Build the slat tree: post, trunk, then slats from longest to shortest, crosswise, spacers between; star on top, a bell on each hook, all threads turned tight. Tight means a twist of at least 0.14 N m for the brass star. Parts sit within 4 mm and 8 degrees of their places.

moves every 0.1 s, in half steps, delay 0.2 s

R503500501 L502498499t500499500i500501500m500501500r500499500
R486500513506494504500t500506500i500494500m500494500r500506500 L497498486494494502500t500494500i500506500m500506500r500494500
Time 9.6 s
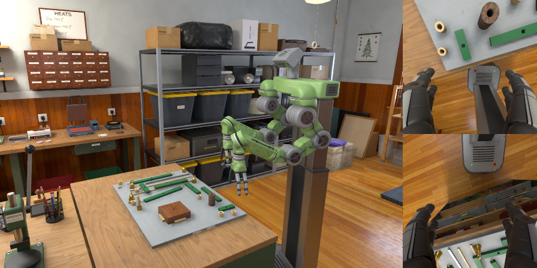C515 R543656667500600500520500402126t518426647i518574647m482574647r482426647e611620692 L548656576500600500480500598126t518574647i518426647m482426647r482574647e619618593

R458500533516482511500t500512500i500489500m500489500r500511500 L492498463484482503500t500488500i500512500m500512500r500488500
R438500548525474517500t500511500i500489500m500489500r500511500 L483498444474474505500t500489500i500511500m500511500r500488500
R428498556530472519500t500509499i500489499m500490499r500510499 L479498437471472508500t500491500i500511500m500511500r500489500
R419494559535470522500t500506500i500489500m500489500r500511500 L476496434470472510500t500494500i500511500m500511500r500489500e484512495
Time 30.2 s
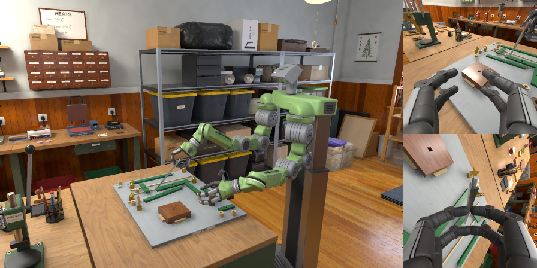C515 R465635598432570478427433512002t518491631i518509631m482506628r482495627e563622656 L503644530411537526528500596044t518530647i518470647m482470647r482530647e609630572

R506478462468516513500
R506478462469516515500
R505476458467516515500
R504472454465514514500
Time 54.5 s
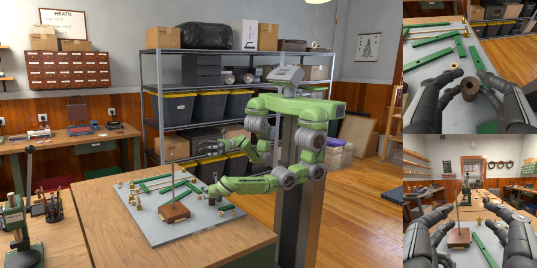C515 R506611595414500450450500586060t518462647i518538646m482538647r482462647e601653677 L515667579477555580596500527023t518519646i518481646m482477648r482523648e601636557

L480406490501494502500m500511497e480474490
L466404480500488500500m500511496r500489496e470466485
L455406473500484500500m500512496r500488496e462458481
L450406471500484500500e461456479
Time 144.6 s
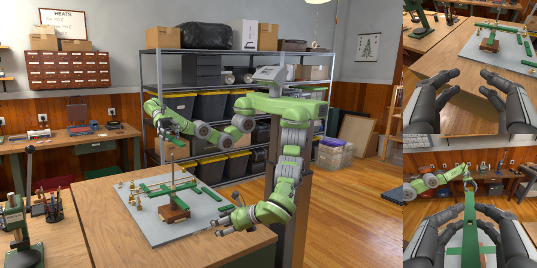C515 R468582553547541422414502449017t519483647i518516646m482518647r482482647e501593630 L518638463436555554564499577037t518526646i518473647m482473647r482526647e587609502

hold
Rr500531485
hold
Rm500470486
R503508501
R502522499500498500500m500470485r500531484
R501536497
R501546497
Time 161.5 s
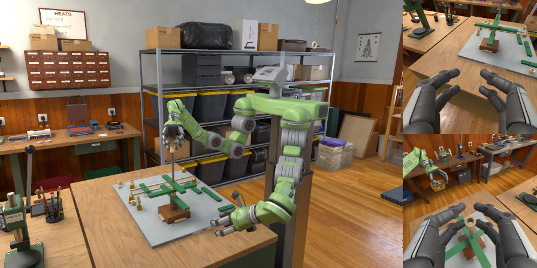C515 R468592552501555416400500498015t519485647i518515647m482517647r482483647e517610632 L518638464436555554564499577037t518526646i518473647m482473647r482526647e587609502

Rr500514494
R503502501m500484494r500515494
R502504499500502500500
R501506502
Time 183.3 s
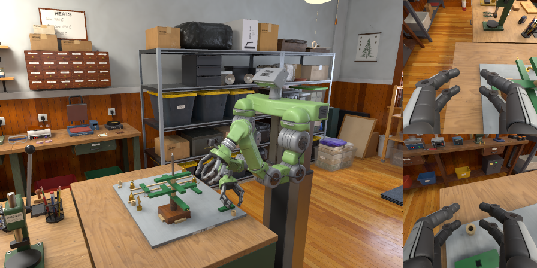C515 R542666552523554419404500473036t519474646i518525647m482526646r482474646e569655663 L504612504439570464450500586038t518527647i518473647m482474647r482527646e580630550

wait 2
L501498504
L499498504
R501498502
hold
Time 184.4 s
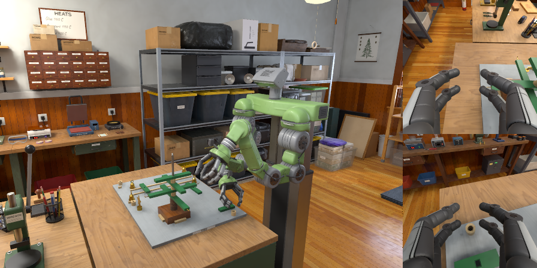C515 R541667552523554419404500473036t519474646i518525647m482526646r482474646e569655663 L504611504439570464450500586038t518527647i518473647m482474647r482527646e580630551

R501534502
R501530502
R501526502
R501516502
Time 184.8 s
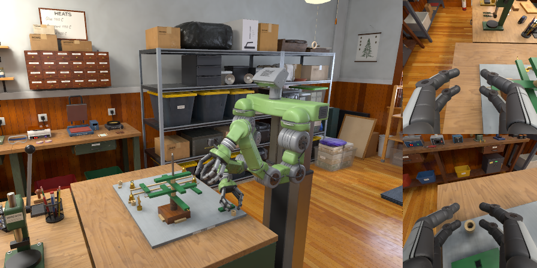C515 R541673552523555420404500473036t519474646i518525647m482526646r482474646e570657664 L504611504439570464450500586038t518527647i518473647m482474647r482527646e580630551

hold
R503500501
Rt500503500i500497500m500497500r500502500
Rt500508500i500495500m500492500r500508500
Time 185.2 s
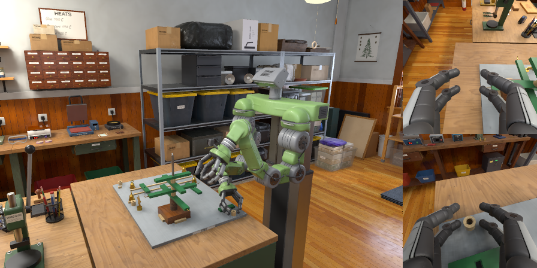C515 R541676552522555419404500473036t519474646i518525647m482526646r482474646e570657665 L504611504439570464450500586038t518527647i518473647m482474647r482527646e580630551

Rt500510500i500495500m500494500r500510500
Rt500505500i500495500m500495500r500505500
Rt500503500i500495500m500495500r500504500
Ri500498499m500498499
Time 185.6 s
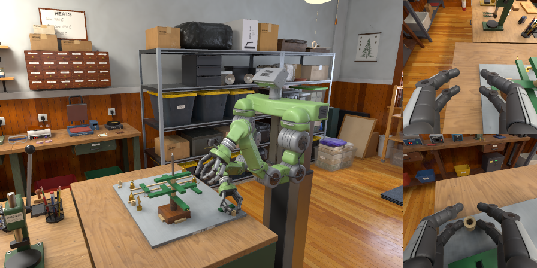C515 R541676552522555419404500473021t519483646i518520647m482520647r482482647e570657665 L504611504439570464450500586038t518527647i518473647m482474647r482527646e580630551

Rt500504499i500494498m500494498r500507498
Rt500508497i500490496m500489496r500513495
Rt500509496i500488495m500486495r500515494
R501500502
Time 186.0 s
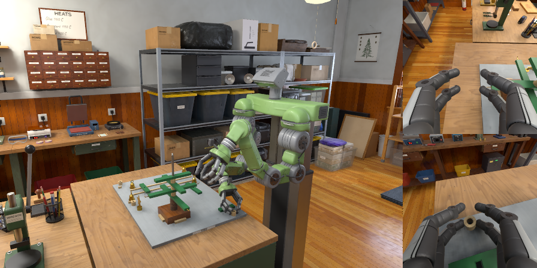C515 R541676552522555419404500473011t519487645i518514645m482518646r482483646e570657665 L504611504439570464450500586038t518527647i518473647m482474647r482527646e580630551

Rt500494503i500506504m500498501r500501501
Rm500498501
Rm500497500
Ri500503501
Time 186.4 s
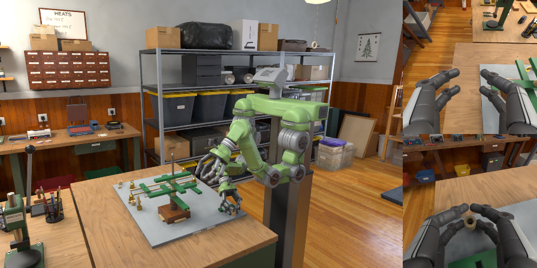C515 R541676552522555419404500473006t519489645i518510644m482518647r482483647e570657665 L504611504439570464450500586038t518527647i518473647m482474647r482527646e580630551

Rm500496499r500503499
Rm500495499r500504499
R503490501r500504498
R503468501m500495499r500505498
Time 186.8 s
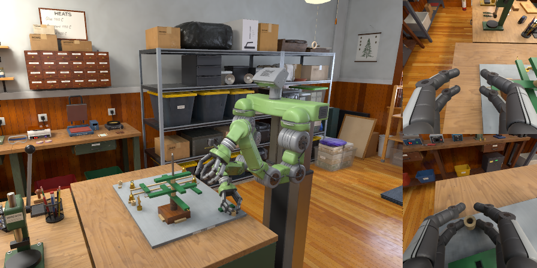C515 R541676552522555419404500473014t519485647i518515647m482518647r482482648e570657665 L504611504439570464450500586038t518527647i518473647m482474647r482527646e580630551

R498442501m500495498
R490420501498502501500m500494498r500506498
R479408501500506500500
R466402501500508500500m500494498
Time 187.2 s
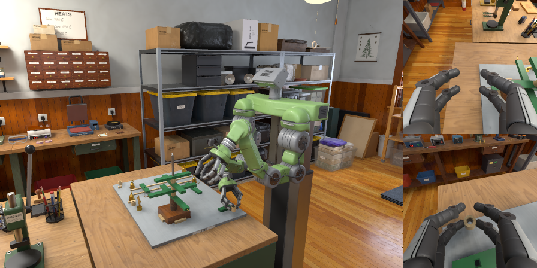C515 R541668552522555419404500473015t519485647i518515647m482517647r482482647e569656664 L504611504439570464450500586038t518527647i518473647m482474647r482527646e580630551

R456402500500508500500r500507498
R451402500500508500500m500493498e464474455
R449402500500510500500e453482448
R445406500500510500500r500508498e445482445
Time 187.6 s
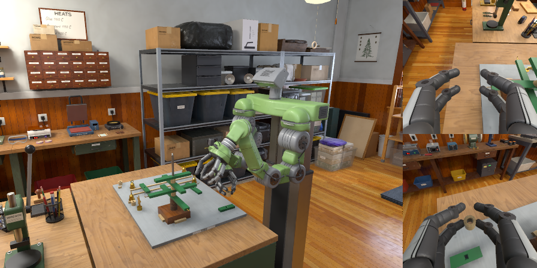C515 R531644552517554418402500479015t519485647i518515647m482517647r482482647e563649655 L504611504439570464450500586038t518527647i518473647m482474647r482527646e580630551

R439412502500508500500m500493497r500508497e439476445
R433414502500508500500m500492497r500509497e435470446
R427420502500508500500e433464451
R420426502501508502500r500509497e432460455
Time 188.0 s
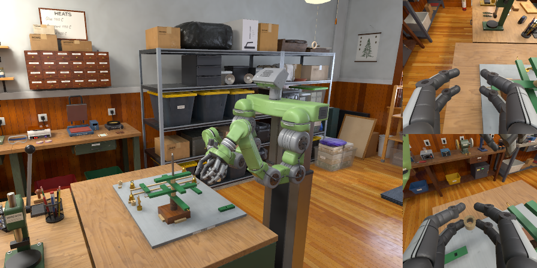C515 R518625552512554417401500486015t519485647i518515647m482517647r482483647e550644643 L504611504439570464450500586038t518527647i518473647m482474647r482527646e579630550

R418430502501508502500e429458459
R414434502498508501500m500491497r500510496
R412436502498508501500
R414436502499508503500
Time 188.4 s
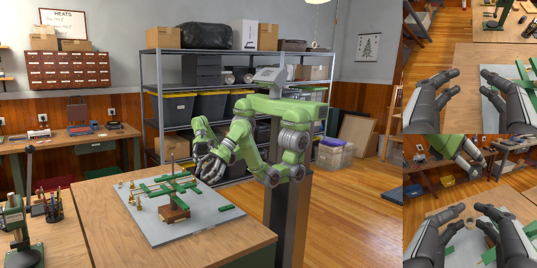C515 R499610552508555417400500491015t519485647i518515647m482517647r482483647e535634635 L504612504439570464450500586038t518527647i518473647m482474647r482527646e580630551

R414434502499508503500r500510496
R414434502498508501500m500490497r500511496
R421442504500508500500
R431454502
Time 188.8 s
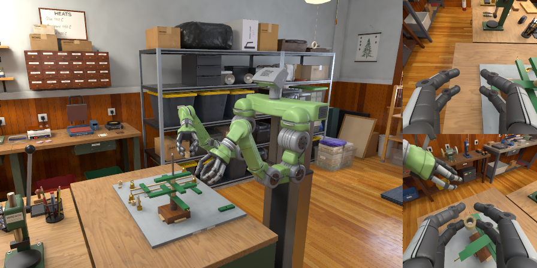C515 R480596552504555416400500495015t519485647i518515647m482517647r482483647e522619632 L504611504439570464450500586038t518527647i518473647m482474647r482527646e580630551

R449474500499506503500
R471504501m500489496
R490518501r500512496
R501512502
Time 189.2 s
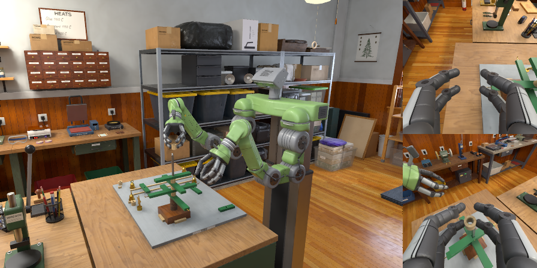C515 R468591552501555416400500499015t519485647i518515647m482517647r482483647e515612631 L504612504439570464450500586038t518527647i518473647m482474647r482527646e580630551

R503502501
Rm500488496
Rr500513496
hold
R502500499
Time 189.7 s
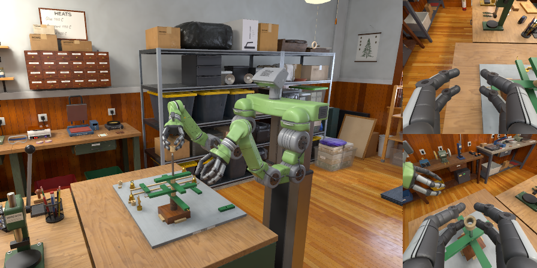C515 R468593552500555416400500499015t519485647i518515647m482517647r482483647e515614631 L504611504439570464450500586038t518527647i518473647m482474647r482527646e580630551

R503500497m500487496
R503502495
R501506497
R503510501m500487495r500514495
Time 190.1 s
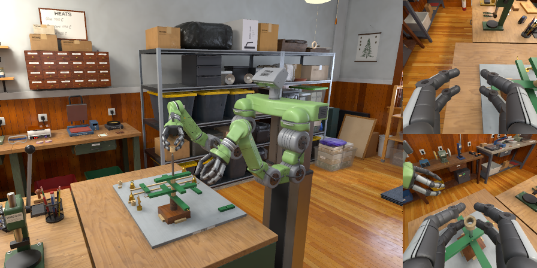C515 R468593552500555416400500499015t519485647i518515647m482517647r482483647e515614631 L504611504439570464450500586038t518527647i518473647m482474647r482527646e580630551

R503510503
R503510503m500486495
R503510501
R503510501
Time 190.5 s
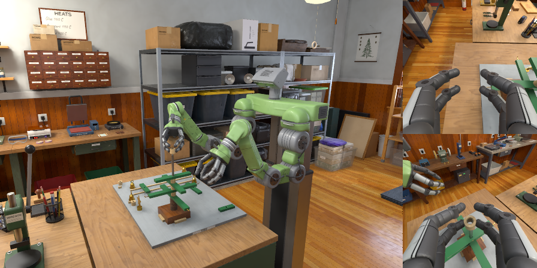C515 R468595551500555416400499499015t519485647i518515647m482517647r482483647e516616631 L504611504439570464450500586038t518527647i518473647m482474647r482527646e580630551

R503510501r500515495
R503510501r500515494
hold
hold
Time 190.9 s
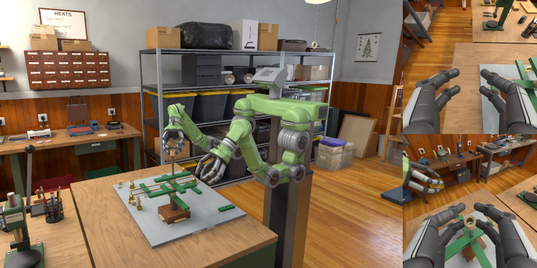C515 R468598551500555416400499499015t519485647i518515647m482517647r482483647e516617631 L504611504439570464450500586038t518527647i518473647m482474647r482527646e580630551

Rm500485494r500515494
Rr500516494
R501506502t500504500i500496500m500493498r500507498
R501526502t500504499i500495499
R501550502t500506497i500491496m500489496r500512496
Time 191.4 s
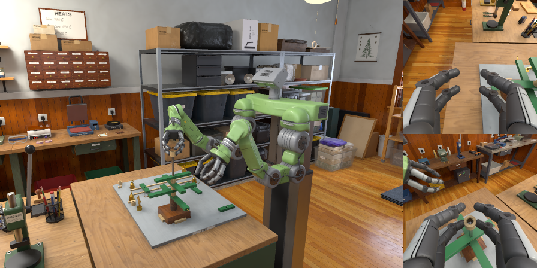C515 R468599551500555416400499499014t519485647i518515647m482517647r482483647e516618631 L504611504439570464450500586038t518527647i518473647m482474647r482527646e580630551

R501570502t500508496i500487494m500483493r500517493
R501576502
R501570502r500517493
R503560501502498499500t500499500i500501500m500490496r500511496
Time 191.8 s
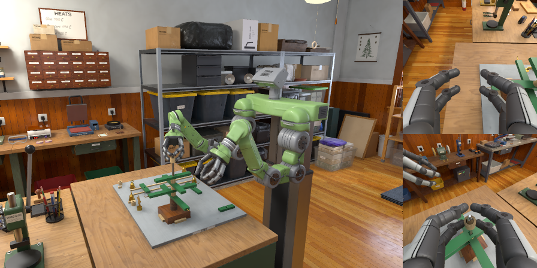C515 R468610551500555416400500499000t519492644i518505643m482516647r482483647e520627633 L504611504439570464450500586038t518527647i518473647m482474647r482527646e580630551

R503546501t500496502i500505502m500494498r500507498
R502528499i500505502r500506498
R503514501t500493502i500508503m500498499r500502499
Rt500489501i500513502m500504499r500495499
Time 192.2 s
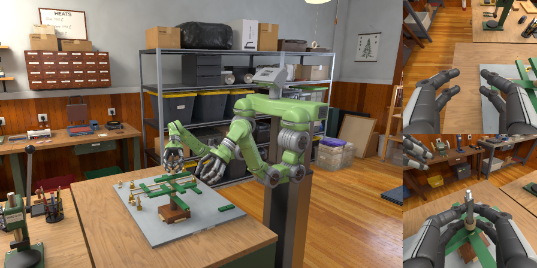C515 R468622551501555417400500498002t519490645i518508644m482517647r482483647e522632634 L504611504439570464450500586038t518527647i518473647m482474647r482527646e580630551

Rt500487501i500515502m500508500r500492500
Rm500508500r500492500
Rr500495500
Rm500502500
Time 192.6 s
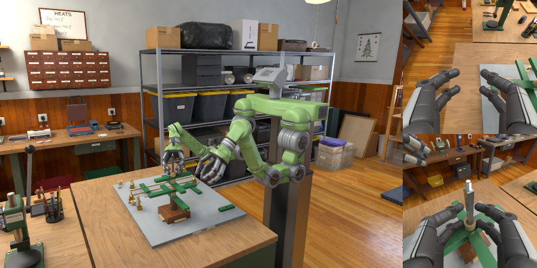C515 R468623551501555417400500498028t519477647i518521647m482522646r482478647e522633634 L504611504439570464450500586038t518527647i518473647m482474647r482527646e580630551

hold
hold
hold
R501484516498502501500t500499500i500502500m500501500r500499500 L495500523500502500500t500499500i500501500m500502500r500499500
R501468534 L487500549500506500500m500501500
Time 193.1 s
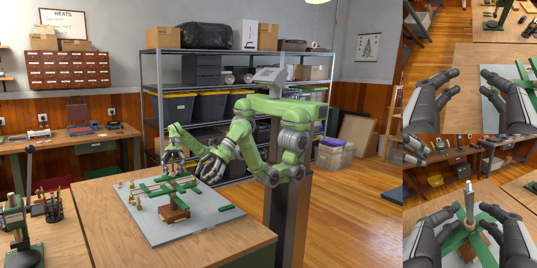C515 R468623551501555417400500498034t519475647i518525647m482526647r482474647e522633634 L504611504439570464450500586038t518527647i518473647m482474647r482527646e580630551

R499454553 L479500577499510503500
R495448565e484476522 L476502597499514503500m500499500
R480460579e480480528 L471504607499516503500
R464480586e477482537 L468506606499516503500
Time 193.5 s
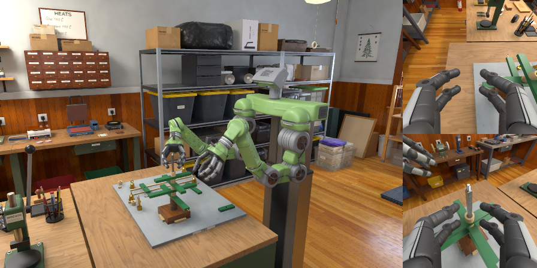C515 R467615561500555416400499499037t519474647i518527647m482526647r482474647e521629639 L499612519436569468456500590036t518526647i518474646m482475647r482526646e580632557

R452494590e476482540 L468506604499516504500
R449498591e472482541 L470504605499516504500
R449500593 L470504605499516504500
R449500593 L470504605501516504500
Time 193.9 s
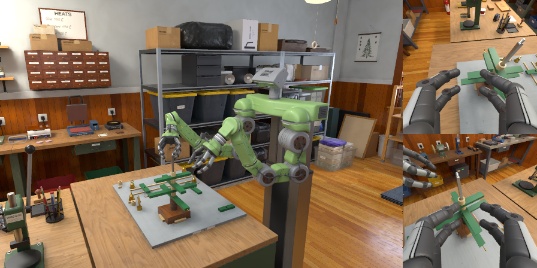C515 R459612578500554416400499499037t519474647i518527647m482527647r482474647e518627645 L493613539431568474465500594036t518526647i518474646m482474647r482526646e579634564

R449498593500500500500 L470504605501516504500e486506534
R449498593 L472504604499516504500e482506535
R452500588 L472506604499518504500e483508537
R455500581 L473508602499520504500e488508534
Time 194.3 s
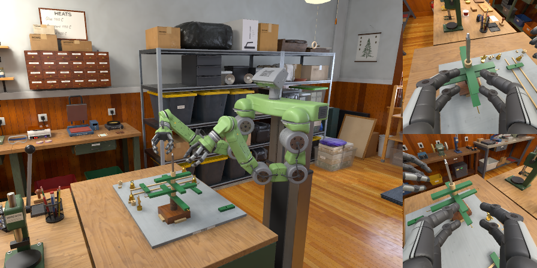C515 R446612601501554416400500499037t519474647i518527647m482527647r482474647e510620656 L485614565426565482477500597036t518526647i518474646m482474647r482526646e576636574

R468498561 L479518600500528506500e500518525
R482498540 L487532597501538510500
R494498519 L499552585502550512500
L509566569503560514500
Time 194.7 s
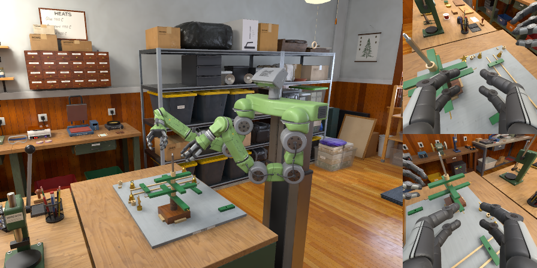C515 R439613614501554416400500499037t519474647i518527647m482527647r482474647e506616662 L480617585422563494493500600036t518526647i518474646m482474647r482526646e575638580

L516576560505564515500
L519580557508564516500
L521584556507562515500
L520586559508558512500
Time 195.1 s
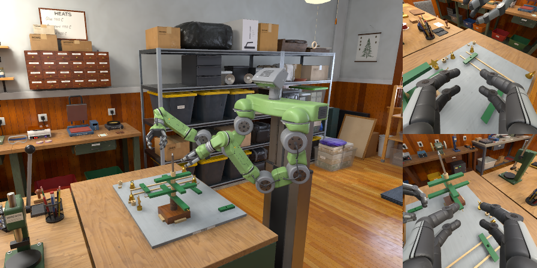C515 R438612615501554416400500499037t519474647i518527647m482527647r482474647e505615663 L482632602422555529535500594036t518526647i518474646m482474647r482526646e584650577

L521586561510552511500
L521586563510548509500
L520584559509542508500
L517578551508538506500
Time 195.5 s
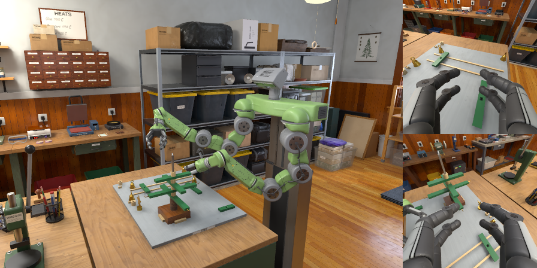C515 R438613615501554416400500499037t519474647i518527647m482527647r482474647e505615663 L486650616436546561569500572036t518526647i518474646m482474647r482526646e592659574

L513566532506526504500
L508546512
L505524503503504501500
hold
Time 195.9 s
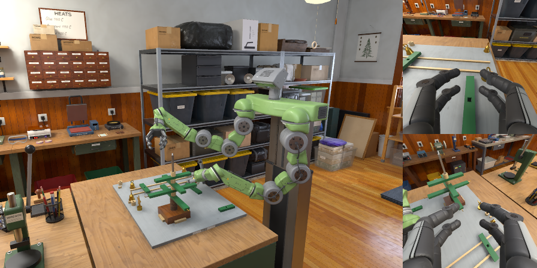C515 R438613615501554416400500499037t519474647i518527647m482527647r482474647e505615663 L489666626450541576583500555036t518526647i518474646m482474647r482526646e594664574

L504500499500500500500
hold
L502498499
hold
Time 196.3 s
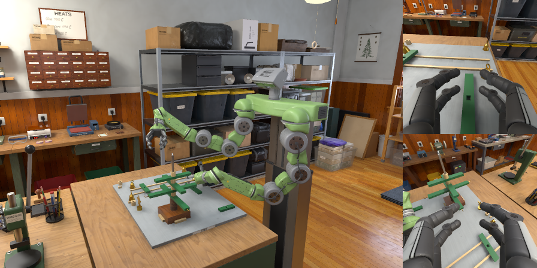C515 R438613615501554416400500499037t519474647i518527647m482527647r482474647e505615663 L489667626450541577584500555036t518526647i518474646m482474647r482526646e594665574

hold
R504498499 L503498497
R505498496
L503498497
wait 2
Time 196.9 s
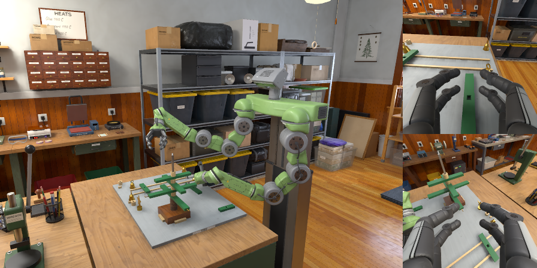C515 R438613615501554416400500499037t519474647i518527647m482527647r482474647e505615663 L489667626450541577584500555036t518526647i518474646m482474647r482526646e594664574

hold
L502514499
L504528499
L504532499501500502500
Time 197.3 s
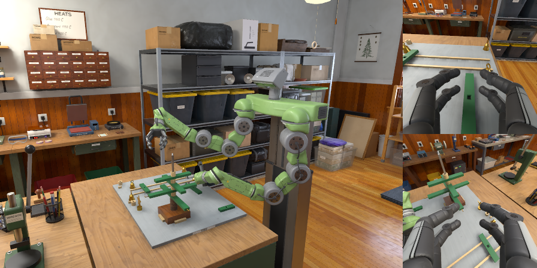C515 R438613615501554416400500499037t519474647i518527647m482527647r482474647e505615663 L489667625450541577584500555036t518526647i518474646m482474647r482526646e594664574

L504532499
L502528499
L502522499
L503512501
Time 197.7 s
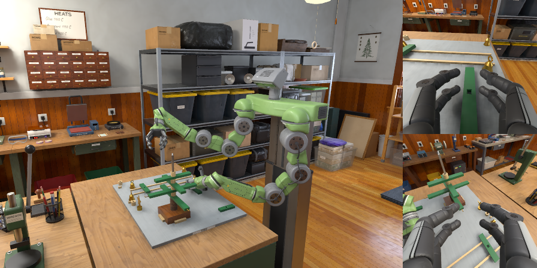C515 R438613615501554416400500499037t519474647i518527647m482527647r482474647e505615663 L489675625450540577584500554036t518526647i518474646m482474647r482526646e596666574

hold
L504500499
Lt500497500i500503500m500503500r500498500
Lt500495500i500505500m500505500r500492500
Lt500495500r500491500
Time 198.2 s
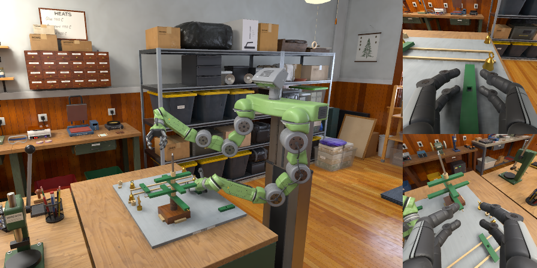C515 R438613615501554416400500499037t519474647i518527647m482527647r482474647e505615663 L489677625450540577584500555035t518525647i518475646m482474647r482526646e596666574

Lt500495500i500505500m500505500r500495500
Lt500495500i500505500m500505500r500495500
Lm500505500
Lt500499499i500502499m500503499r500497499
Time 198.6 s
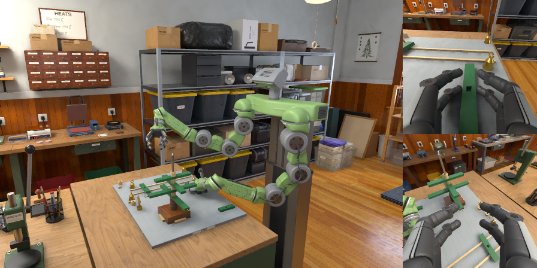C515 R438613615501554416400500499037t519474647i518527647m482527647r482474647e505615663 L489677625450540577584500555022t518518647i518481647m482479647r482520647e596666574

Lt500496498i500507497m500509497r500491497
Lt500491496i500513495m500515494r500485494
Lt500489496i500516494m500520492r500480492
Lt500492497
L502500499t500497499i500505498m500518493r500481493
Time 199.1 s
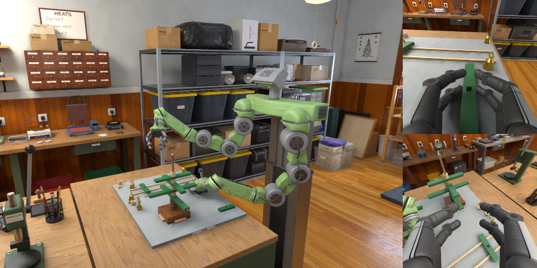C515 R438613615501554416400500499037t519474647i518527647m482527647r482474647e505615663 L489677625450540577584500555004t518511644i518491643m482481646r482518646e596667574

Lt500509504i500488505m500503501r500498501
hold
Li500490504
L503502501m500505500
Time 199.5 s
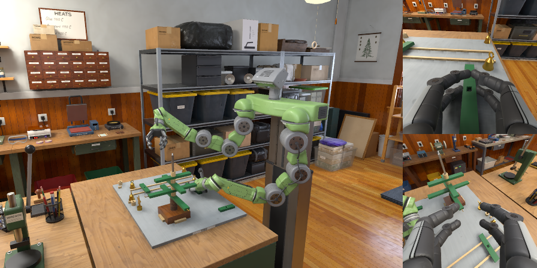C515 R438613615500554416400500499037t519474647i518527647m482527647r482474647e505615663 L489677625450540577584500555006t518512645i518490644m482480647r482518647e596666574

L503492501m500506499r500496499
L503470501
L501438496m500507498r500495498
L497416484r500494498
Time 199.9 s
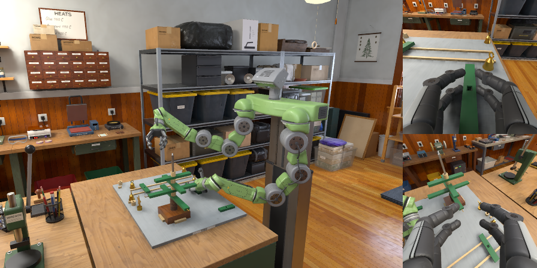C515 R438613615501554416400500499037t519474647i518527647m482527647r482474647e505615663 L489676625450541577584500555017t518517647i518484646m482481648r482519648e596666574

L494406468m500507497e462482494
L488404451m500508497r500493498
L485404442500502500500
L483404438m500508497r500492497
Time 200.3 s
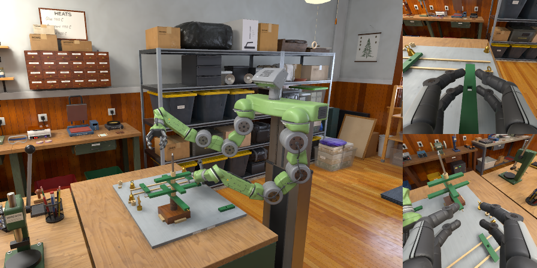C515 R438613615500554416400500499037t519474647i518527647m482527647r482474647e505616663 L488661622450540577584500555017t518517647i518484646m482481648r482519648e592663573

L485406437r500491497
R504498501 L485404437m500509497
L486406439500502500500r500490497
L486406439
